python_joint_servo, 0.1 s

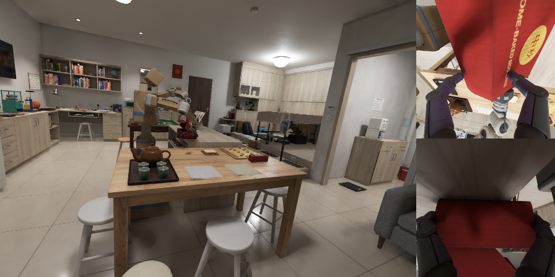R joints 86 35 -116 84 -19 29 -31, 437 -97 27, -2 77 -64, -100 -2 0, 126, tips 0 -92 134, 0 89 136. L joints 117 -3 -112 74 -55 43 1, 389 -21 175, -18 -29 -94, 98 2 -19, 83, tips 0 49 146, 0 -50 146. Torso joints 458. Base. Camera -57 -1875 386, 37 91 -19, 93 -36 9
right.servo_j([1.500, 0.614, -2.024, 1.466, -0.336, 0.511, -0.549])
right.gripper.move(0.126)
right.move_thumb(0.000, -0.092, 0.134)
right.move_index(0.000, 0.089, 0.136)
left.servo_j([2.048, -0.058, -1.951, 1.288, -0.968, 0.755, 0.016])
left.gripper.move(0.083)
left.move_thumb(0.000, 0.049, 0.146)
left.move_index(0.000, -0.050, 0.146)
torso.move(0.458)
base.move(0.000, 0.000, 0.000)

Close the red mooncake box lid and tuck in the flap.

right.servo_j([1.500, 0.613, -2.024, 1.466, -0.337, 0.510, -0.546])
right.move_thumb(0.000, -0.089, 0.136)
right.move_index(0.000, 0.085, 0.139)
left.servo_j([2.001, -0.072, -1.984, 1.238, -0.941, 0.746, -0.018])
left.gripper.move(0.082)
left.move_thumb(0.000, 0.048, 0.147)
